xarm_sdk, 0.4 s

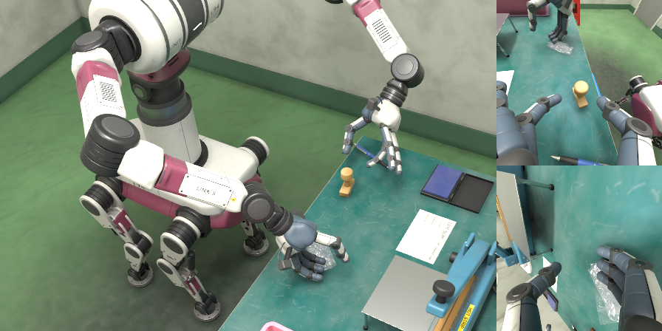R 742 -300 44, 60 22 -77, -72 -26 -64, 55, tips 0 -37 145, 23 35 147, 0 35 147, -23 35 147. L 669 -9 92, -18 -77 -61, -97 22 0, 54, tips 0 37 145, 23 -102 129, 0 -35 146, -23 -102 129. Camera 1226 -1113 1268, -46 56 -69, 83 54 -12
right.set_servo_cartesian([742.0, -299.9, 43.6, -140.0, 0.2, -69.8])
right.set_gripper_position(368)
right.move_thumb(0.0, -37.3, 145.0)
right.move_index(23.0, 35.3, 146.9)
right.move_middle(0.0, 35.0, 146.6)
right.move_ring(-23.0, 35.0, 146.8)
left.set_servo_cartesian([669.0, -8.9, 92.2, -180.0, -52.4, -102.9])
left.set_gripper_position(366)
left.move_thumb(0.0, 36.8, 144.9)
left.move_index(23.0, -102.1, 129.0)
left.move_middle(0.0, -35.2, 146.4)
left.move_ring(-23.0, -102.1, 129.4)

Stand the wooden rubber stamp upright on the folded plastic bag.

right.set_servo_cartesian([741.9, -299.9, 43.5, -140.0, 0.2, -69.8])
right.set_gripper_position(365)
right.move_thumb(0.0, -36.9, 144.9)
right.move_index(23.0, 35.2, 147.0)
right.move_middle(0.0, 34.9, 146.6)
right.move_ring(-23.0, 34.9, 146.8)
left.set_servo_cartesian([662.1, -22.4, 80.0, -180.0, -52.3, -102.7])
left.set_gripper_position(231)
left.move_thumb(0.0, 30.8, 144.0)
left.move_index(23.0, -102.5, 129.9)
left.move_middle(0.0, -27.3, 145.2)
left.move_ring(-23.0, -103.1, 129.4)
